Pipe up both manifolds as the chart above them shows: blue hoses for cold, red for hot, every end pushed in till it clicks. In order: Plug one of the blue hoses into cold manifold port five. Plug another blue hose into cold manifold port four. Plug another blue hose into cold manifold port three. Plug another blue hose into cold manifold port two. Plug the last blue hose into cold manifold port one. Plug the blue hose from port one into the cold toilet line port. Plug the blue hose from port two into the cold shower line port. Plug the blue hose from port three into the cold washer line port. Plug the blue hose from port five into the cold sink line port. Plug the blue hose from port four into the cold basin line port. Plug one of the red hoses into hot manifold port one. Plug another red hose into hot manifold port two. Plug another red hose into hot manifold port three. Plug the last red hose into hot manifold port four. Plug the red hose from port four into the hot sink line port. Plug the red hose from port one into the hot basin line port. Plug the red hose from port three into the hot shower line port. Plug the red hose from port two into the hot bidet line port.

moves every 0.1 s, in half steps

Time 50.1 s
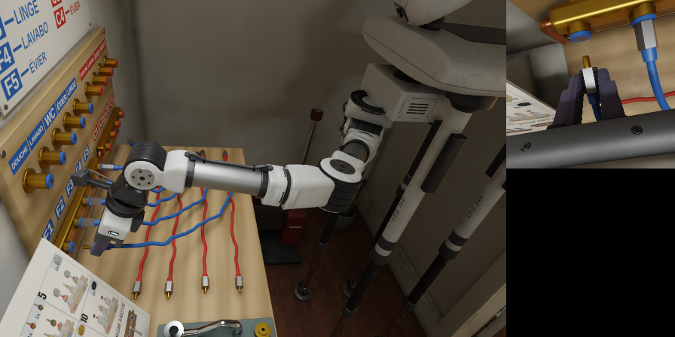C537 R440641360454589494488500599018e556601377

R474498497
R470498497
R477500498
R481500498
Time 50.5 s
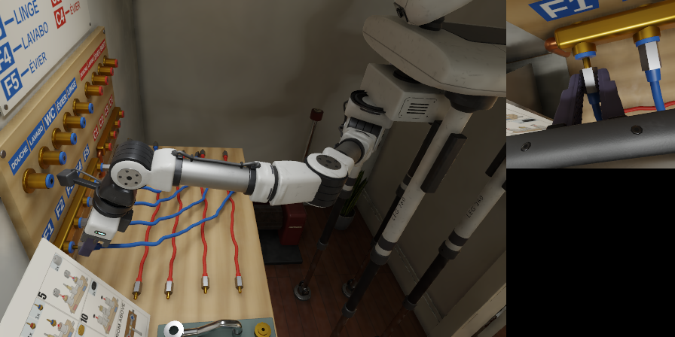C537 R435640359454589494488500599018e550601381

R481502498
R477504498
R479504499
R477504498
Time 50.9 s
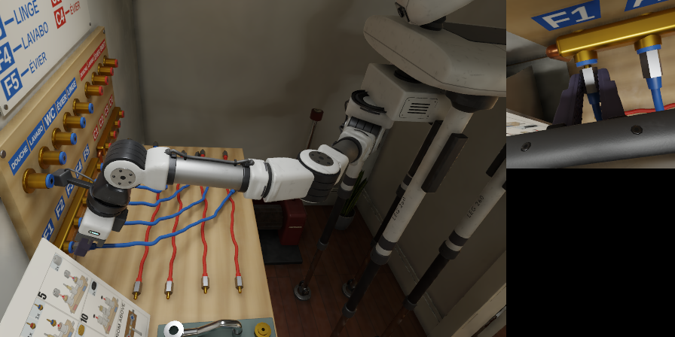C537 R433640359455589495488500599018e546601383

R474506497
hold
R481504498498500505500
hold
